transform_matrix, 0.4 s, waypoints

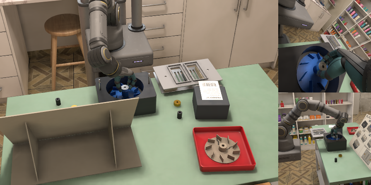R 471 -2 862, 0 -1 -100, -37 93 -1, 24, tips 12 21 104, 20 57 105, 5 58 105. Base. Camera 1562 -182 1748, -75 16 -64, 21 98 0
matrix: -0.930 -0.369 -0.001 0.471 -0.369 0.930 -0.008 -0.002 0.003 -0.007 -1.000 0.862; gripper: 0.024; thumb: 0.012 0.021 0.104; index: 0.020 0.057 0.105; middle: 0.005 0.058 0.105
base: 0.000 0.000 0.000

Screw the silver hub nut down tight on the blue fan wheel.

matrix: -0.735 0.678 -0.002 0.472 0.678 0.735 -0.003 -0.003 0.000 -0.004 -1.000 0.863; gripper: 0.010; thumb: 0.016 0.052 0.092; index: 0.018 0.041 0.100; middle: 0.005 0.044 0.099
